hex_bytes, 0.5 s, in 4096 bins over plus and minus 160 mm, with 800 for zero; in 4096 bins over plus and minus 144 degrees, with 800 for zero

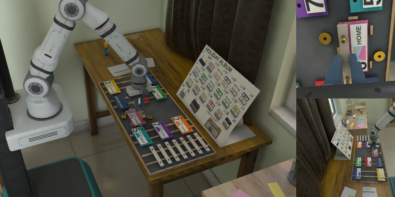R -32 1044 1312, 0 100 0, -92 0 -40, 15. Camera 1112, 0 60 80, 100 -1 0

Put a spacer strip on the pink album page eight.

8028099827FE7FF800C62
